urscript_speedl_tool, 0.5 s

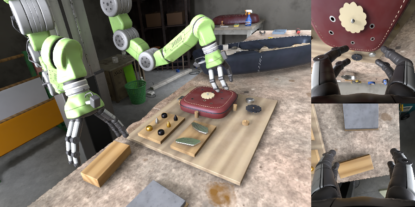R -194 337 431, 19 94 -27, -69 -7 -72, 126, tips 18 -74 147, 18 74 147, -18 74 147, -18 -74 147. L 245 365 790, 32 93 -18, 48 0 88, 75, tips 18 50 147, 18 -42 144, -18 -41 143, -18 41 143. Base. Camera 472, -6 47 88, 99 12 0

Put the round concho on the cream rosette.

speedl(in_tool([0.000, 0.000, 0.000, 0.00, 0.00, 0.00]), a=5) # right
rq_move(0) # right
set_thumb([0.000, 0.000, 0.000]) # right
set_index([0.000, 0.000, 0.000]) # right
set_middle([0.000, 0.000, 0.000]) # right
set_ring([0.000, 0.000, 0.000]) # right
speedl(in_tool([-0.073, 0.045, 0.041, -0.25, 0.00, -0.62]), a=5) # left
rq_move(158) # left
set_thumb([0.000, -0.033, -0.028]) # left
set_index([0.000, 0.012, -0.013]) # left
set_middle([0.000, 0.009, -0.012]) # left
set_ring([0.000, -0.009, -0.012]) # left
set_base([0.000, 0.000, 0.000])
